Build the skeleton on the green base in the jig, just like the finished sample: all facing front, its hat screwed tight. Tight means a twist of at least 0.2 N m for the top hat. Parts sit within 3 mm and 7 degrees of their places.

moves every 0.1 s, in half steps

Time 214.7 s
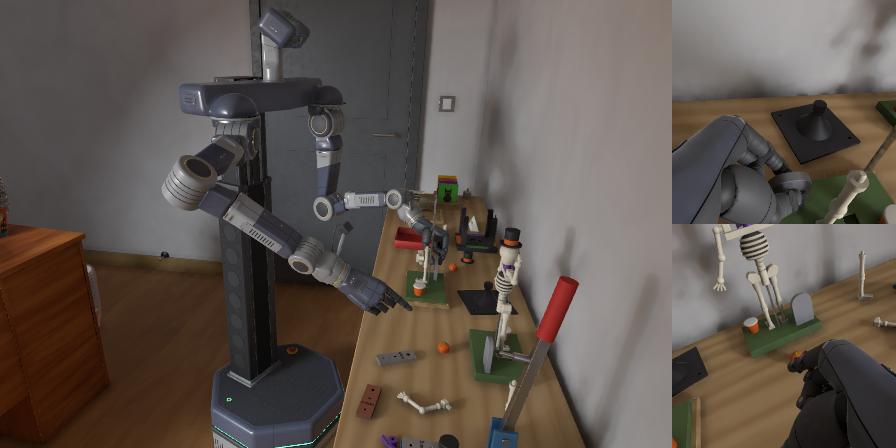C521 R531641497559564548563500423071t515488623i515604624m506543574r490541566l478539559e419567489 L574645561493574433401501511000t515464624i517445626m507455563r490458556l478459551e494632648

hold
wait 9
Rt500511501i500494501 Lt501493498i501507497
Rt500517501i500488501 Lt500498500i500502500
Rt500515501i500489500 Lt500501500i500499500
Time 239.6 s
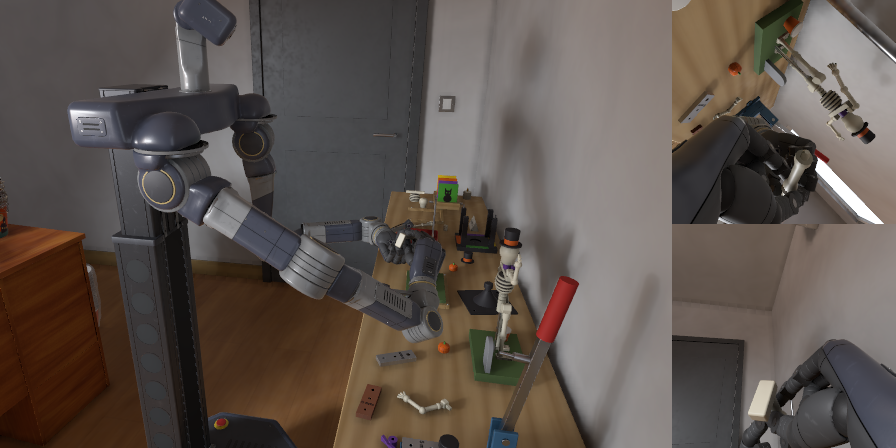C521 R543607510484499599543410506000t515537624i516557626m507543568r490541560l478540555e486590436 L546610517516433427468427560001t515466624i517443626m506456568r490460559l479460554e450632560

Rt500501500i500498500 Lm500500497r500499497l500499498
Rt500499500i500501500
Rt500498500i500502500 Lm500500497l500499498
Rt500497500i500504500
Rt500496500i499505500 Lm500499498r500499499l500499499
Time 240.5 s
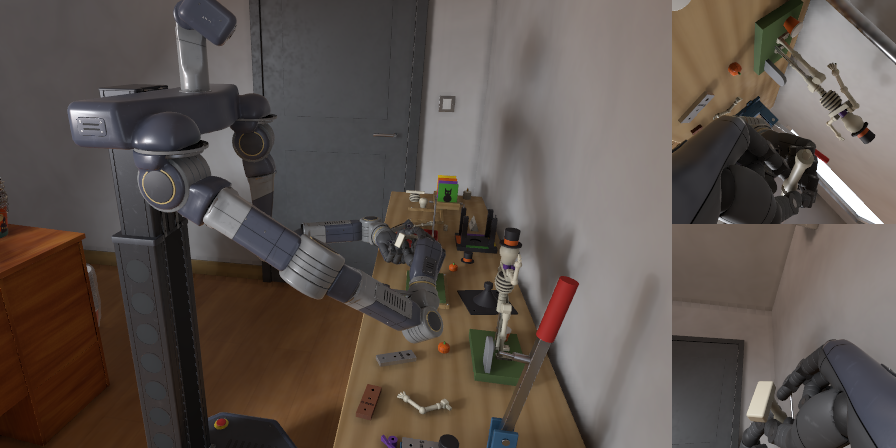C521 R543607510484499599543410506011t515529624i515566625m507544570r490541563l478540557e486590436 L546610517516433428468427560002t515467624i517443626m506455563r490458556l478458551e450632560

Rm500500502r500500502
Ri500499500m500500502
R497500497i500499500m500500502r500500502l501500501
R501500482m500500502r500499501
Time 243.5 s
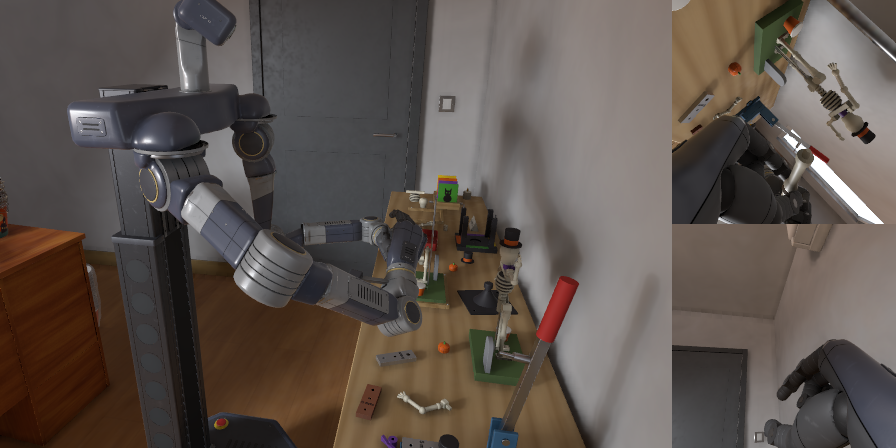C521 R527590491484499599543410506011t515529624i515565625m507543574r490540566l478539560e473576406 L545610517516434427468426560002t515467624i517444626m506455563r490458556l478458551e450632560

L491504519519490502500
L488506527524486504500
L487508530528486505500
L488508532530484504500
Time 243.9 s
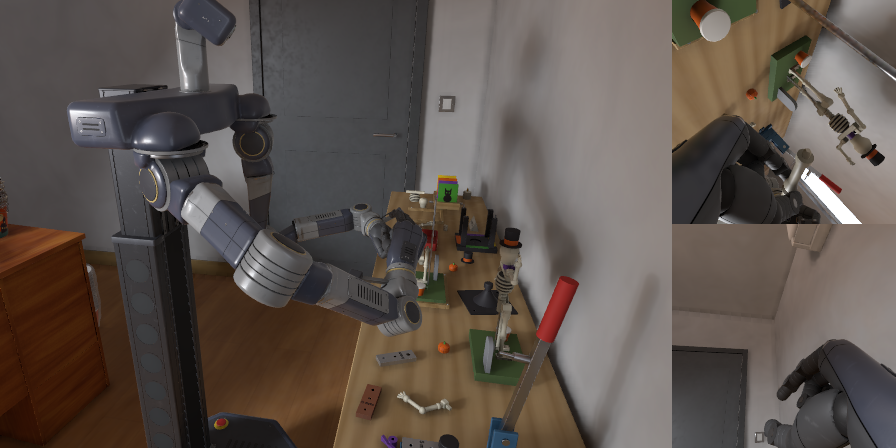C521 R527590491484499599543410506011t515529624i515565625m507543574r490540566l478539560e473576406 L544612522526450417465415540002t515467624i517444626m506455563r490458556l478458551e445632560

L487508530530484504500
L486508531530484504500
L486506531530484504500
L486506531528484505500
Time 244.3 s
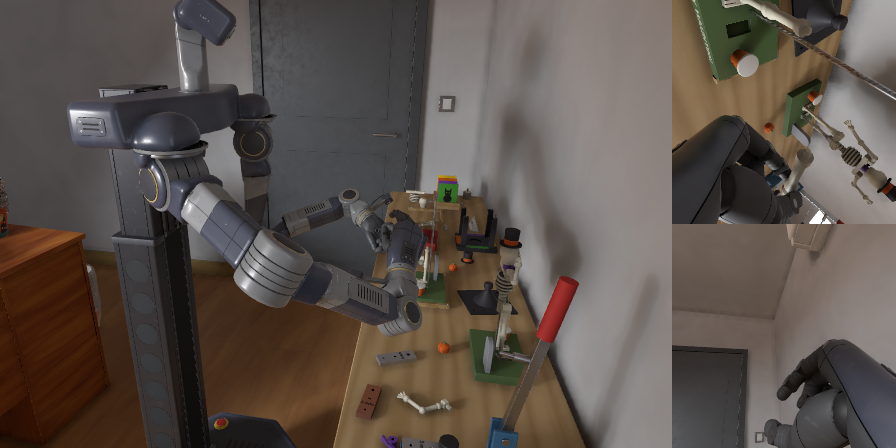C521 R527590491484499599543410506011t515529624i515565625m507543574r490540566l478539560e473576406 L541615529538471412464408515002t515467624i517444626m506455563r490458556l478458551e441632560

L487508530528484505500
L487508530531484506500
L487506530531484506500
L488506527528486503500
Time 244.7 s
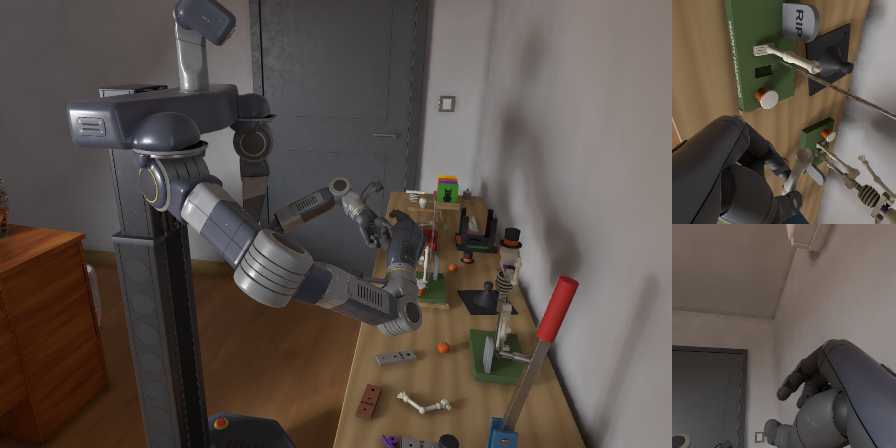C521 R527590491484499599543410506011t515529624i515565625m507543574r490540566l478539560e473576406 L540618536550493414468406489002t515467624i517444626m506455563r490458556l478458551e438632560

L489506520523488503500
L491506515520490504500
L492504512514492502500
L495500509507496501500
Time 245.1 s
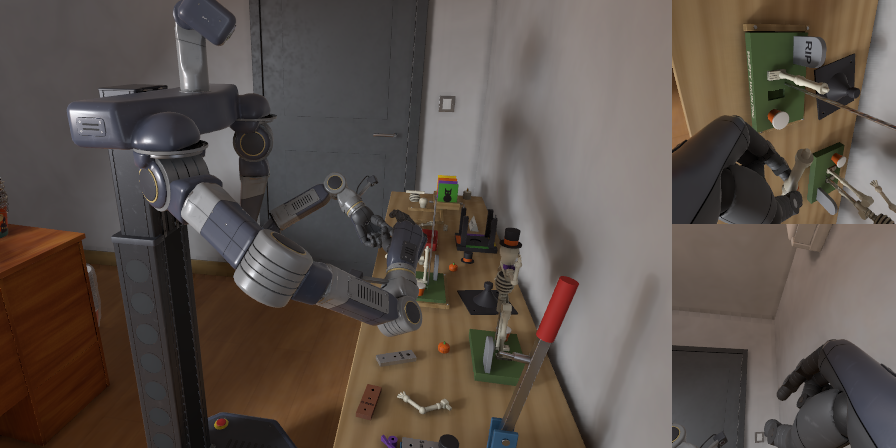C521 R527590491484499599543410506011t515529624i515565625m507543574r490540566l478539560e473576406 L538620540556506417471408474002t515467624i517444626m506455563r490458556l478458551e436632559

hold
hold
hold
B500496500
B500485500
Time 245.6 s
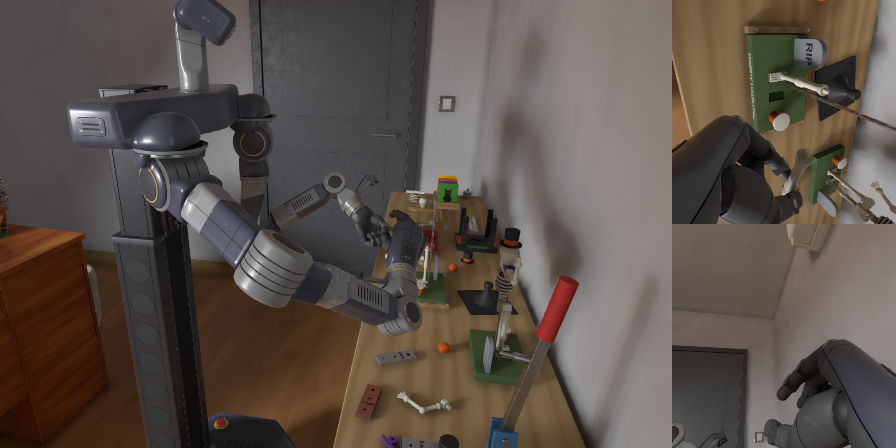C521 R527590491484499599543410506011t515529624i515565625m507543574r490540566l478539560e473576405 L538620540556506417471408474002t515467624i517444626m506455563r490458556l478458551e436632559

B501470500
B501457500
B501450500
B501449501
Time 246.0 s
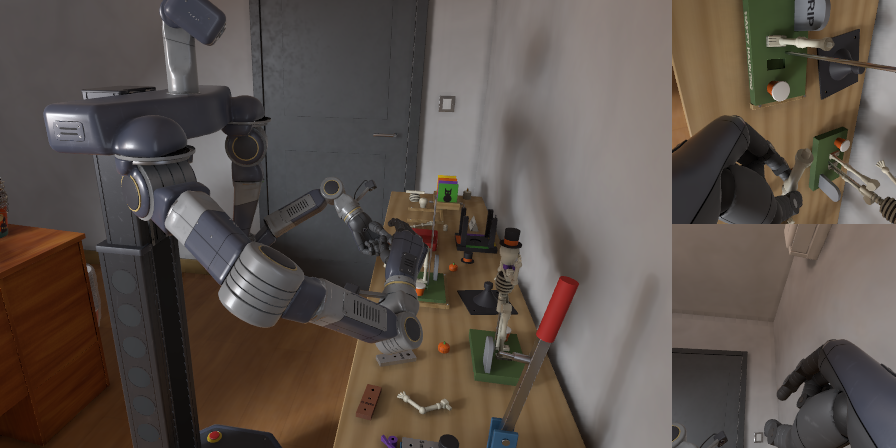C521 R524590473484499599543410506011t515529624i515565625m507543574r490540566l478539560e470576388 L535619522555506417471408474002t515467624i517444626m506455563r490458556l478458551e433632542

B501455501
L500502509 B501467500
B500483500
hold
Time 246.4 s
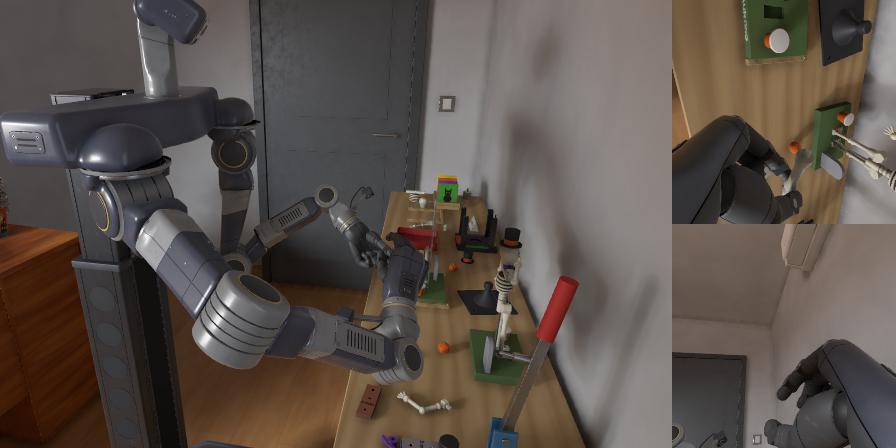C521 R522590457484499599543410506011t515529624i515565625m507543574r490540566l478539560e467576373 L533619506556506417471408473002t515467624i517444626m506455563r490458556l478458551e430632527

hold
hold
hold
hold
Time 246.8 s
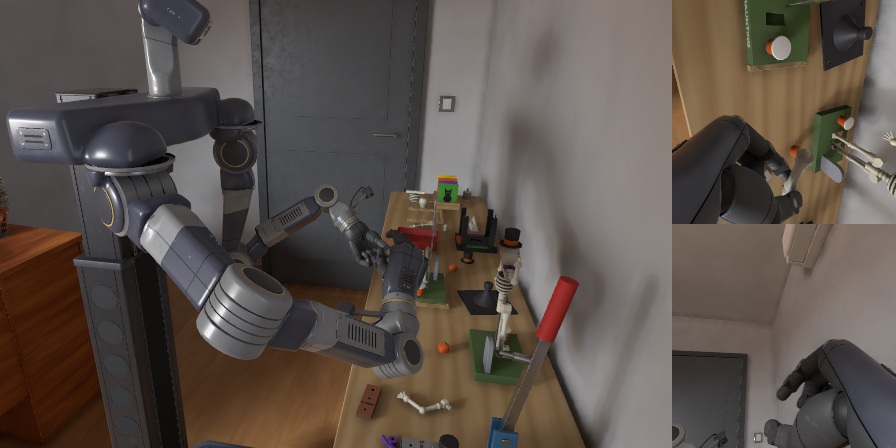C521 R522590460483499599543410507011t515529624i515565625m507543574r490540566l478539560e468576374 L533620509556506417471408474002t515467624i517444626m506455563r490458556l478458551e430632528

hold
hold
hold
hold
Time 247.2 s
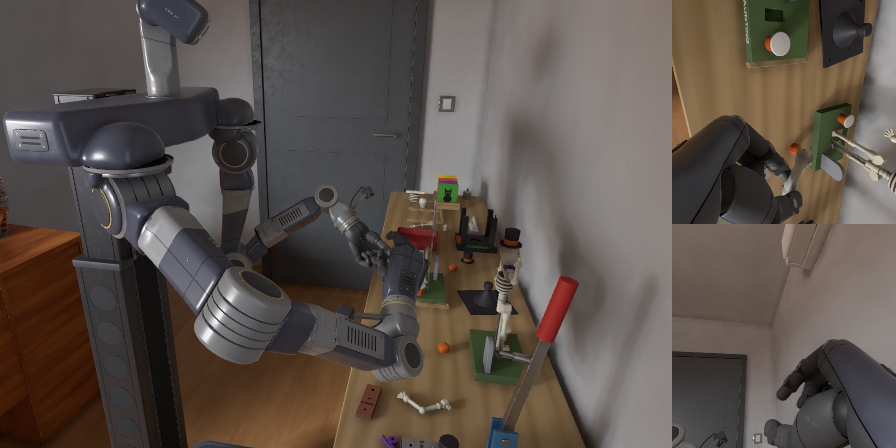C521 R522590459483499599543410506011t515529624i515565625m507543574r490540566l478539560e467576374 L533620508556506417471408474002t515467624i517444626m506455563r490458556l478458551e430632528

hold
L502500504510496502500
L503500507519490502500
L505500511526486504500
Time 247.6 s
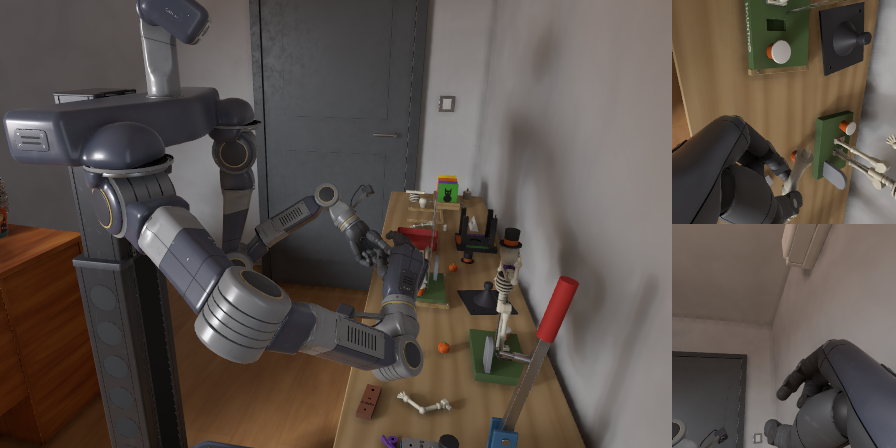C521 R522590459483499599543410506011t515529624i515565625m507543574r490540566l478539560e467576374 L533620509559512420473410467002t515467624i517444626m506455563r490458556l478458551e431632528

L507500515530484504500
L508500514531482506500
L508500512531482506500
L508500512531484506500
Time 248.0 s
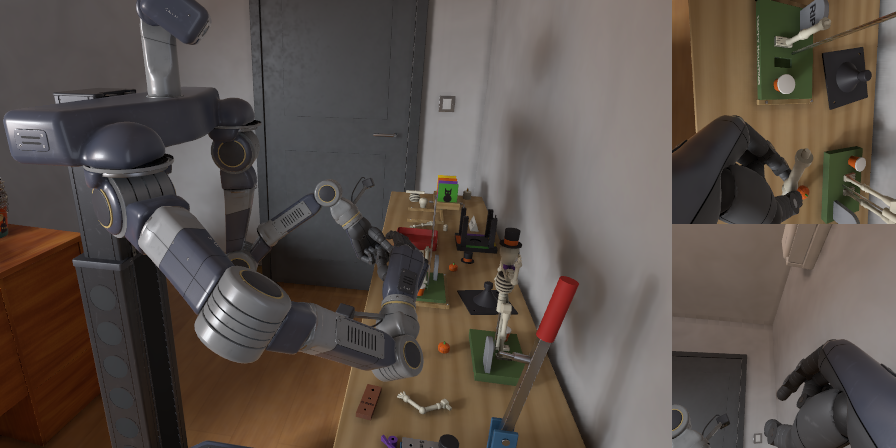C521 R522590459483499599543410506011t515529624i515565625m507543574r490540566l478539560e467576374 L536621512567532433482420443002t515467624i517444626m506455563r490458556l478458551e435632529

L508500514530484504500
L508502514532482503500
L508502512533482505500
L509500511531482506500
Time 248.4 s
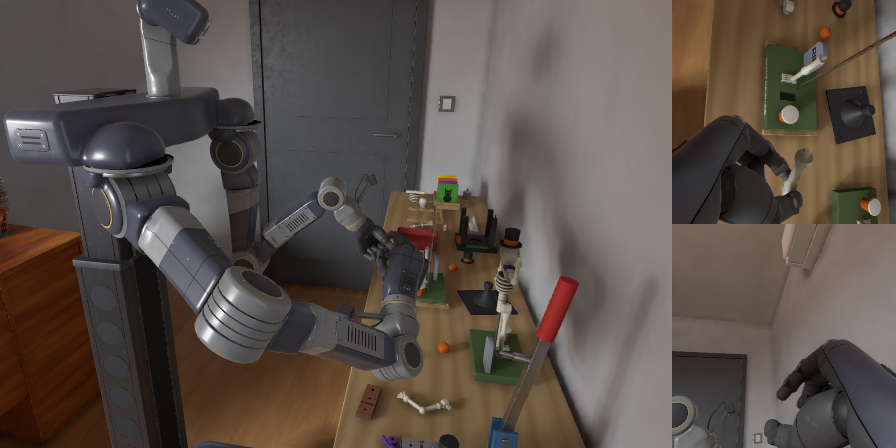C521 R522590459483499599543410506011t515529624i515565625m507543574r490540566l478539560e467576374 L538622515573549452493436424002t515467624i517444626m506455563r490458556l478458551e441632529

L510502513531482506500
L511504515533482505500
L510504513533484505500
L511506515531484506500
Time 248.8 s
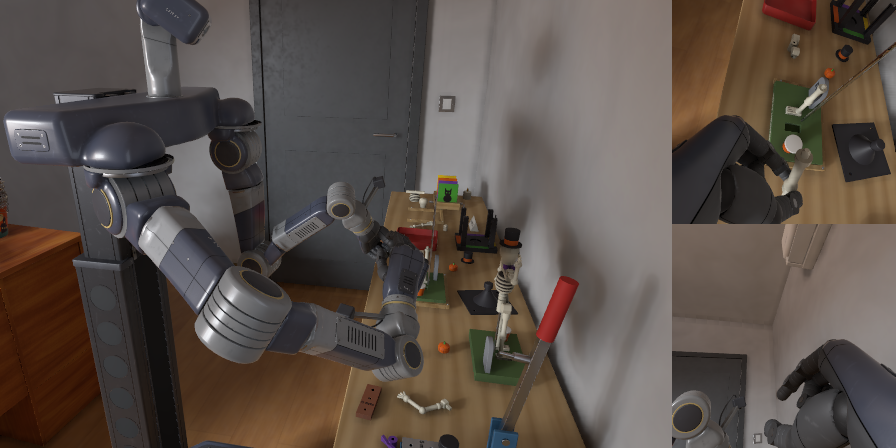C521 R522590459483499599543410506011t515529624i515565625m507543574r490540566l478539560e467576374 L541623519576560476506456410002t515467624i517444626m506455563r490458556l478458551e448631527

L514506516530482504500
L516508515530482504500
L516510517531484506500
L518512520533484505500
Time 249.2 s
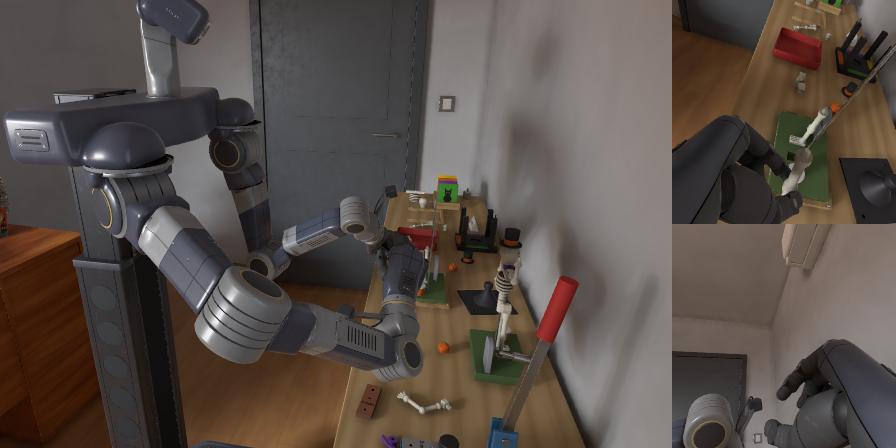C521 R522590459483499599543410506011t515529624i515565625m507543574r490540566l478539560e467576374 L545626523575566501519479404002t515467624i517444626m506455563r490458556l478458551e454630526

L521514521532482503500t503491498i501509497r500499500
L530520526530482504500
L537526533531484506500
L543532542531484506500
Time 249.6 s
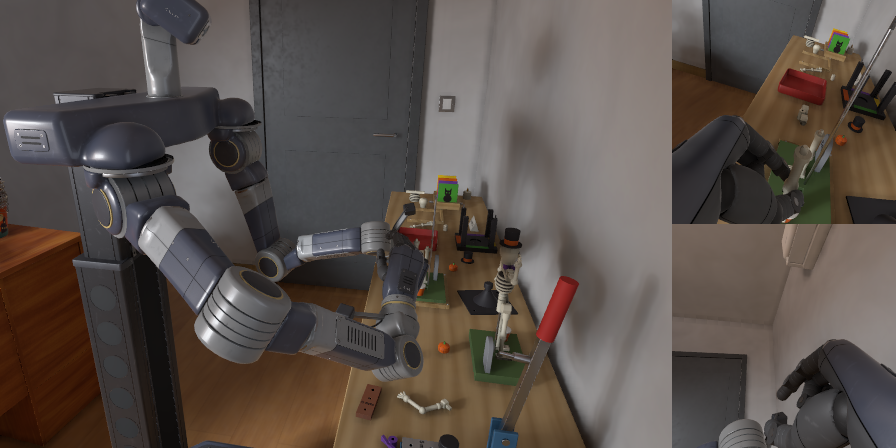C521 R522590459483499599543410506011t515529624i515565625m507543574r490540566l478539560e467576374 L552630530571565527533504406002t517467624i516443626m506455563r490457556l478458551e461628524

L547536545528484505500t500491498
L541534541523488503500
L532530532519490502500
L517530518512494501500
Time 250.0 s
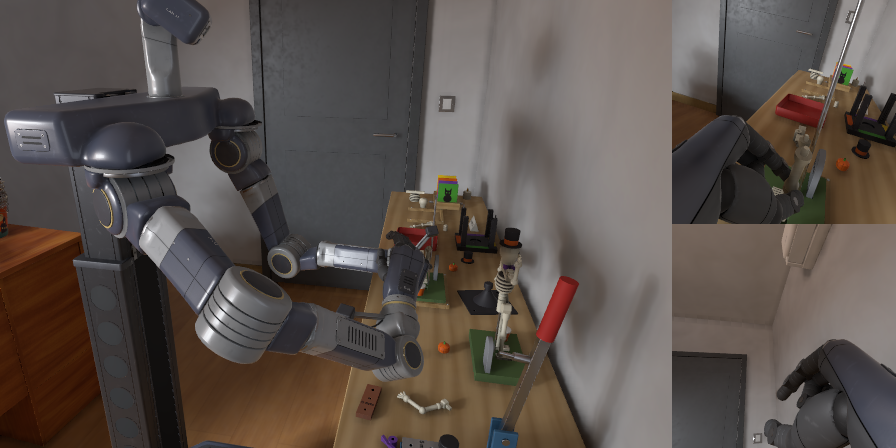C521 R522590459483499599543410506011t515529624i515565625m507543574r490540566l478539560e467576374 L561638540565560546542523412002t517467625i516443626m506455563r490457556l478458551e469624523

L505528506504498500500
L499516503
L498504501
hold
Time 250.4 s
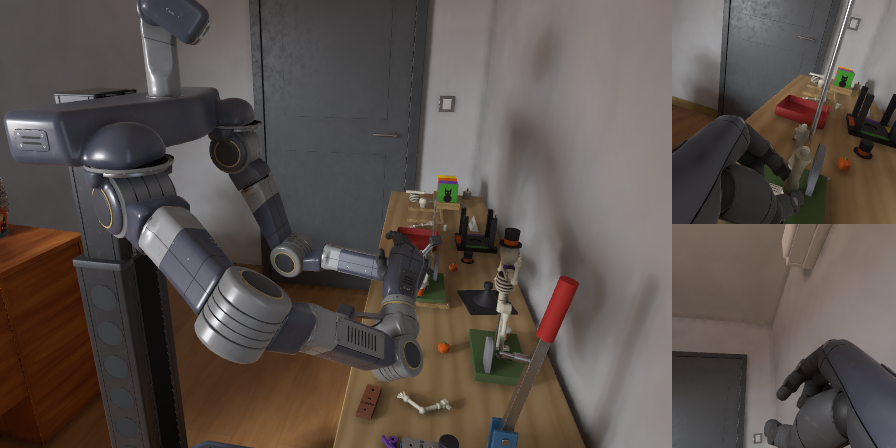C521 R522590459483499599543410506011t515529624i515565625m507543574r490540566l478539560e467576374 L562642541565559548542525413002t517467625i516443626m506455563r490457556l478458551e470624523

hold
L497498499502506504500
L497498499503510507500
L496498502504510509500
L496496502503510507500t499491497
